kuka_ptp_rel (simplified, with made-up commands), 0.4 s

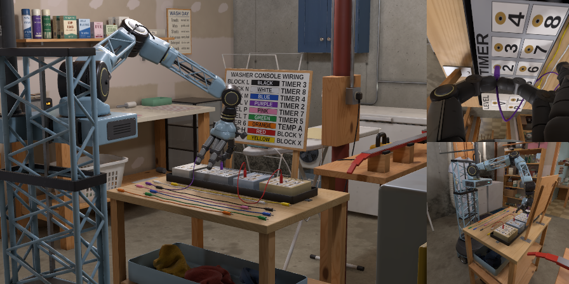R joints -26 71 -56 91 -103 -66 -49, 789 -55 97, 3 20 -98, -99 13 0, 0, tips 0 -14 157, 30 109 168, 0 9 159, -30 111 167. Torso joints 678. Base. Camera -1436 -1426 607, 83 53 -16, 53 -85 -1

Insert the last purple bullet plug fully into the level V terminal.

PTP_REL {A1 0.44, A2 -1.60, A3 -1.32, A4 1.11, A5 -1.20, A6 -1.25, A7 -0.96}
GRIP(21.6)
SET_thumb({thumb_x 0.0, thumb_y -3.0, thumb_z -0.5})
SET_index({index_x 0.0, index_y 4.7, index_z -3.7})
SET_middle({middle_x 0.0, middle_y 4.3, middle_z 0.4})
SET_ring({ring_x 0.0, ring_y 5.7, ring_z -4.7})
